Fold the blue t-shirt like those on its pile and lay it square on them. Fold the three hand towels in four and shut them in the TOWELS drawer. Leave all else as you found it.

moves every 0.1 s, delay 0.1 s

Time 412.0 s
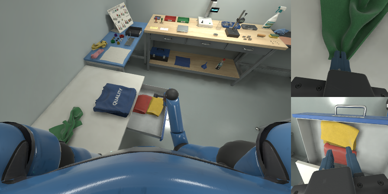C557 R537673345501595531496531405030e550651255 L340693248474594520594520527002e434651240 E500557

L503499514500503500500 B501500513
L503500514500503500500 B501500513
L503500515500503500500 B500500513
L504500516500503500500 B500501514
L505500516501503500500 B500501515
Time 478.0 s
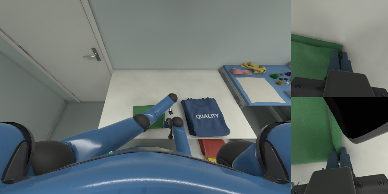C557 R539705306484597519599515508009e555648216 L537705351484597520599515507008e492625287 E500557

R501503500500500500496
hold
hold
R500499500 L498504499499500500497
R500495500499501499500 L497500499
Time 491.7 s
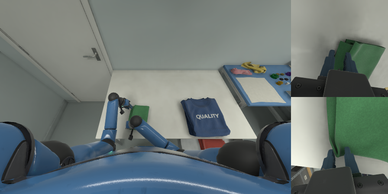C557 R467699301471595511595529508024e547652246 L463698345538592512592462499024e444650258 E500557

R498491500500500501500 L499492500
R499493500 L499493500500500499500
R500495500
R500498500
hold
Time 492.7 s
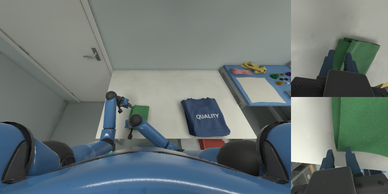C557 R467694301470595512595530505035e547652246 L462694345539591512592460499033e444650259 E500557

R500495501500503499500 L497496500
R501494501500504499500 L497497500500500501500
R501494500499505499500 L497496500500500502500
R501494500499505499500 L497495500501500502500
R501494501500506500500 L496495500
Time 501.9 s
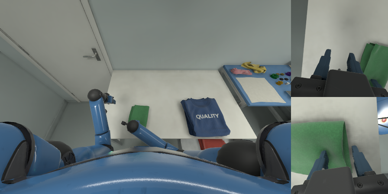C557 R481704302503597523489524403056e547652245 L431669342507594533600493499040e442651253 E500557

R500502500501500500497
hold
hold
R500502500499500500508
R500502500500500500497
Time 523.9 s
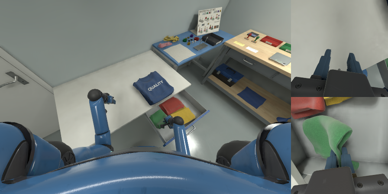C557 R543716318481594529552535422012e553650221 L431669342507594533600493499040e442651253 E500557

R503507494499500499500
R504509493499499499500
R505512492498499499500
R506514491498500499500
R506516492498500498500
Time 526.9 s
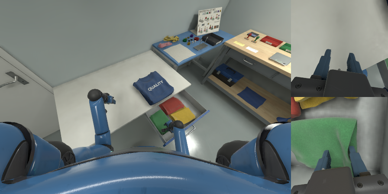C557 R548727310486596522553526420044e552649220 L431669342507594533600493499040e442651253 E500557

R504485494496500499500
R505484493496500498500
R506484493495500498500
R507483494495500498500
R508482496496500498500
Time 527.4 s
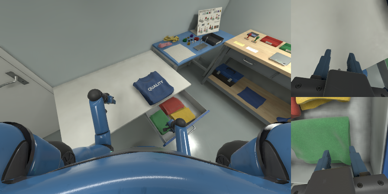C557 R551719306489598514554518418044e551649219 L431669342507594533600493499040e442651253 E500557

R508482499497499499500
R510483502497499501500
R511485504
R511487505
R510489504499500500500
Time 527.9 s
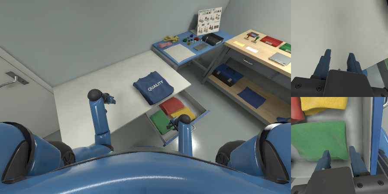C557 R556709307489599510555515418044e550650222 L431669342507594533600493499040e442651253 E500557

R508491503
R506493503499500500500
R504495503
hold
hold
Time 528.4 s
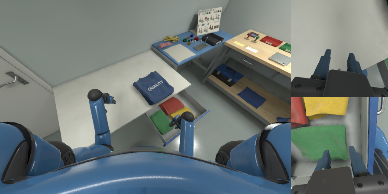C557 R559705309488599509555513417044e549651225 L431669342507594533600493499040e442651253 E500557

hold
R505498501501500501492
R510497502
R513496503501500501500
R513496503502500501500
R515495502502500501500
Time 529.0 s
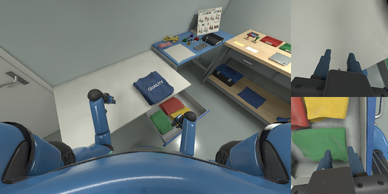C557 R563704309487599510555515418036e549651227 L431669342507594533600493499040e442651253 E500557

R516494502502500501500
R519494503503500501500
R521495502503500501500
R522496501503500502503
R524495501504500502500
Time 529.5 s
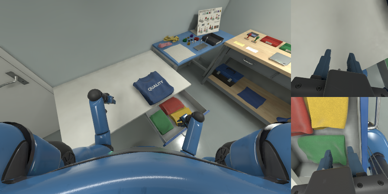C557 R573702311484598515554521419036e548651230 L431669342507594533600493499040e442651253 E500557

R525495500504501502500
R525497497504501502500
R524498494506500502495
R523499492507500503500
R524501487508500504500
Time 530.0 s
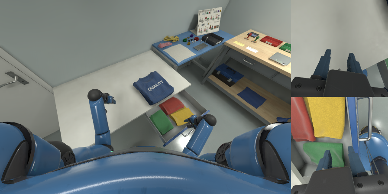C557 R586700310480595523553531421039e547652235 L431669342507594533600493499040e442651253 E500557

R525503483509501505505
R525506480509501505500
R525508478509501505500
R523510479509501505500
R520511481509500504500
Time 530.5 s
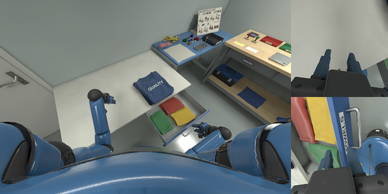C557 R600702300471587539548549427034e547652238 L431669342507594533600493499040e442651253 E500557

R514512485509500504500
R508513489509501505500
R505514493508501505500
R503515495507500505500
R502517496506500504500
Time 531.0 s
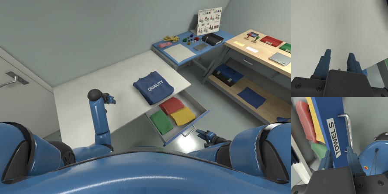C557 R607709293464576554542565437034e552652241 L431669342507594533600493499040e442651253 E500557

R501518497506500504500
R500518498506500504500
R501516498505500503500
R500515498504500502500
R500514499504500502500
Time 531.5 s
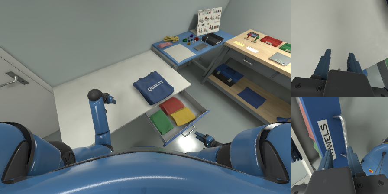C557 R607718292458566563536576445034e558652242 L431669342507594533600493499040e442651253 E500557

R500513500503500502500
R500511500502500502500
R500510499502500502500
R500509499502500501500
R500505500502500501500
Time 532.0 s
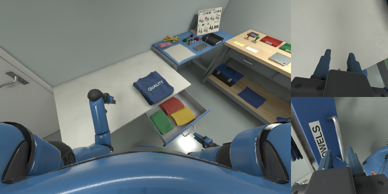C557 R607725291455560566533580450034e564651243 L431669342507594533600493499040e442651253 E500557

hold
hold
hold
R499501502
R498503504
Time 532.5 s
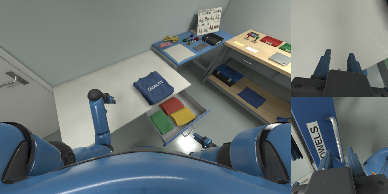C557 R607727291455558567532581452034e566651243 L431669342507594533600493499040e442651253 E500557

R497505505
R495506506
R494507509499501499500
R493509511
R493509511
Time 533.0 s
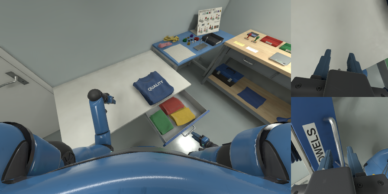C557 R605730295455559567532581451034e565651244 L431669342507594533600493499040e442651253 E500557

R493509510
R494508509
R495506508
R497504506
R497503504
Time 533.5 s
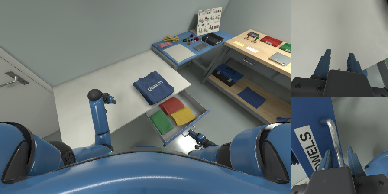C557 R601735301455559567532581451034e566651245 L431669342507594533600493499040e442651253 E500557

hold
hold
R500500500
hold
R500500500500500500466
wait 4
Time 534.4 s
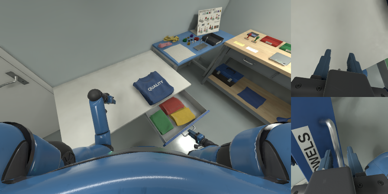C557 R601735301456559567532581450030e566651245 L431669342507594533600493499040e442651253 E500557

hold
hold
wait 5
R499501501
R498501503
R496501505
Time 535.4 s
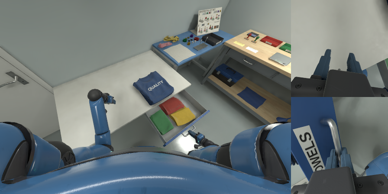C557 R601735302455559567533581451012e566651245 L431669342507594533600493499040e442651253 E500557

R495502507
R494502509
R494502510
R493502510
R493502511
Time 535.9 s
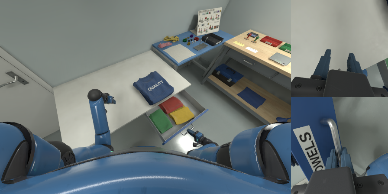C557 R599735305456559567533581451012e565651246 L431669342507594534600493499040e442651253 E500557

R492502512
R491502513
R490502515
R489502516
R489502517
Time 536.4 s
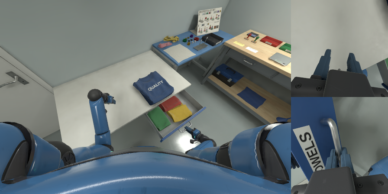C557 R594735312456559567533581451012e563651246 L431669342507594534600493499040e442651253 E500557

R488502518
R487502520
R486502521
R486502522
R485502522
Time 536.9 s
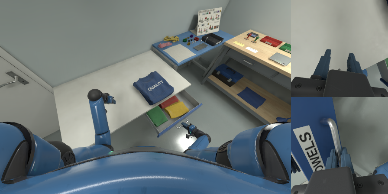C557 R588735322456559567533581451012e561652247 L431669342507594534600493499040e442651253 E500557

R485502523
R485502523
R485502524
R484502524
R485502524
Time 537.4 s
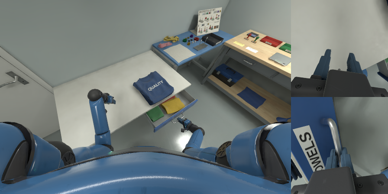C557 R580735334456559567533581451012e561651250 L431669342507594534600493499040e442651253 E500557

R485502523
R485502522
R486502522
R487503521
R487503519
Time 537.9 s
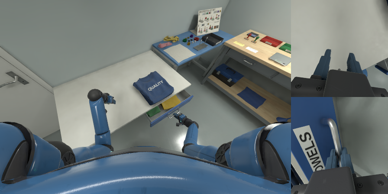C557 R571735346456559568533581451012e562651255 L431669342507594534600493499040e442651253 E500557

R488503518
R489503517
R489503516
R490503515
R491503513
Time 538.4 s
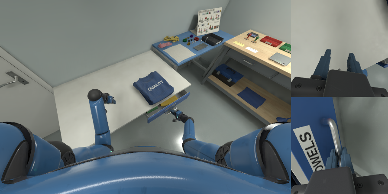C557 R565735356456559568533581451012e563649261 L431669342507594534600493499040e442651253 E500557

R492502512
R493502511
R493502510
R494502509
R495502508
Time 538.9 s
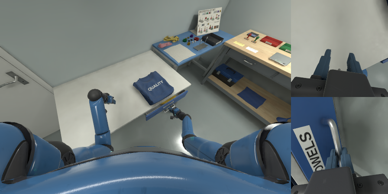C557 R561735361456559568533581451012e563648266 L431669342507594534600493499040e442651253 E500557

R495502507
R495502507
R496502505500500501500
hold
R499502501
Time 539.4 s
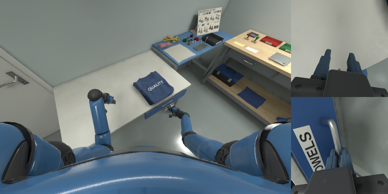C557 R559735365456558568533581452012e564647270 L431669342507594534600493499040e442651253 E500557

R499502501499500500500
hold
hold
hold
R498502503
R497502505
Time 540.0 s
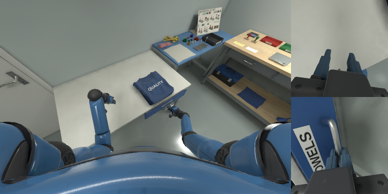C557 R559735365455558568533581452011e564647270 L431669342507594534600493499040e442651253 E500557

R496502505
R497502505
R497503504
R497503504
R497503504
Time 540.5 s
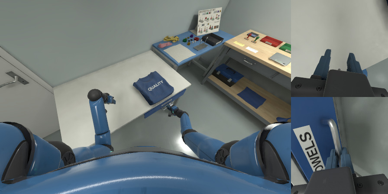C557 R557735367456558568533581452012e564646273 L431669342507594534600493499040e442651253 E500557

R497503504
R497503503
R498503502
R498503502
R499503501
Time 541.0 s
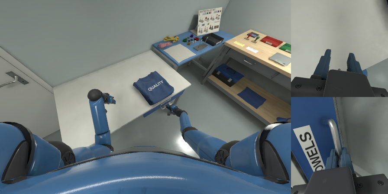C557 R556735370455558568533581452012e564645275 L431669342507594533600493499040e443651253 E500557

R498503502
R498503503
R497503504
R500502500
hold
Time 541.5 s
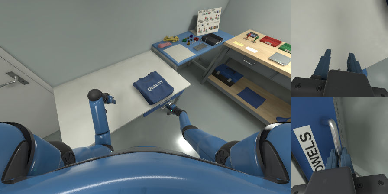C557 R555735371455558568533581452012e564644278 L431669342507594534600493499040e442651254 E500557

hold
hold
hold
hold
R500500500500500500500
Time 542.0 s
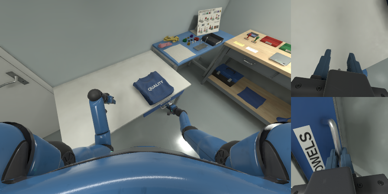C557 R555735371455558568533581452012e564644277 L431669342507594534600493499040e442651253 E500557

hold
hold
hold
hold
hold
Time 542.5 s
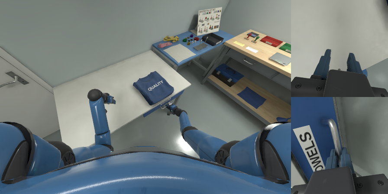C557 R555735370455558568533581452012e564645276 L431669342507594533600493499040e442651253 E500557

hold
hold
R500500500500500500524
hold
hold
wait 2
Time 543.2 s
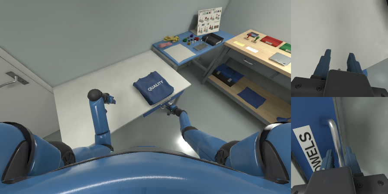C557 R555735370455558568533581452035e564645276 L431669342507594533600493499040e442651253 E500557

hold
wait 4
R501499499
R502498497
R503497494499500500500
R504495492
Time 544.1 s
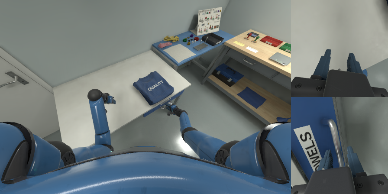C557 R556734369455559568533581451036e564645275 L431669342507594533600493499040e442651253 E500557

R506492490
R509489488
R510487485500500501500
R511485483499500500500
R512484483498500499500
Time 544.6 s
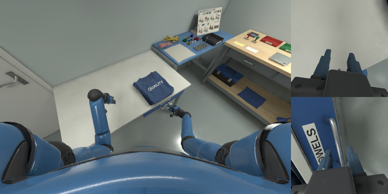C557 R560729363455559567532581451036e562649263 L431669342507594533600493499040e442651253 E500557

R513483482498500499500
R514483482497500499500
R514484483497500498500
R513485485498500498500
R511487486498500499500
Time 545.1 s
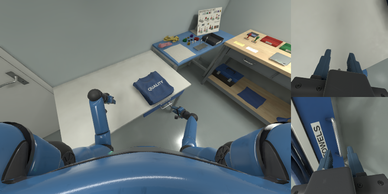C557 R568720353457564564535577447036e558651251 L431669342507594533600493499040e442651253 E500557

R510488489498500499500
R508491491498500499500
R506493493
R505494495499500499500
R504495496
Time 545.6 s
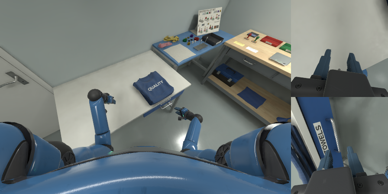C557 R572715348459567562536575444036e556652247 L431669342507594533600493499040e442651253 E500557

hold
hold
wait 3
R500499501
hold
hold
